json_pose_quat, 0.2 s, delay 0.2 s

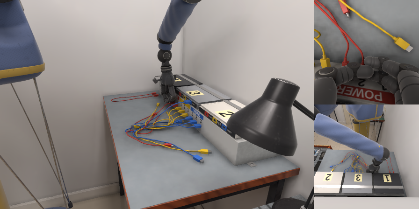R 739 -303 37, 3 -14 -99, 44 89 -11, 0, tips 0 1 149, 15 4 160, -15 8 162. Camera -112 -1038 464, 66 65 -36, 70 -71 -1
{"arm": {"position": [0.739, -0.303, 0.037], "rotation": [0.033, 0.226, 0.971, -0.066], "gripper": 0.000, "thumb": [0.000, 0.001, 0.149], "index": [0.015, 0.004, 0.160], "middle": [-0.015, 0.008, 0.162]}}

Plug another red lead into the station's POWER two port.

{"arm": {"position": [0.735, -0.303, 0.043], "rotation": [0.035, 0.231, 0.970, -0.067], "gripper": 0.024, "thumb": [0.000, -0.026, 0.160], "index": [0.015, 0.022, 0.160], "middle": [-0.015, 0.024, 0.160]}}
